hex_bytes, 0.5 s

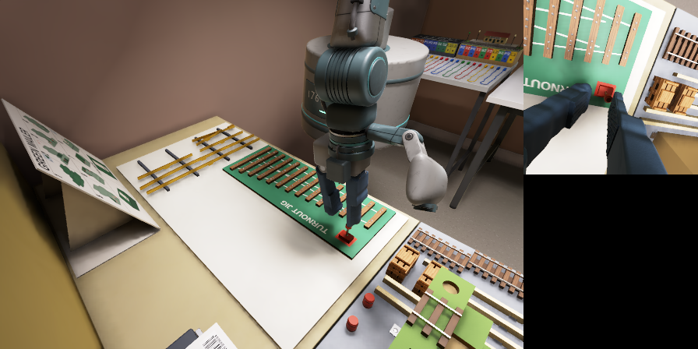R 154 373 365, 14 98 -10, 67 -17 -72, 26. Base. Camera 1126, -1 60 80, 100 2 0

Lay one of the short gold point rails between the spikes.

8882D86D985CAEC84FE57800800800
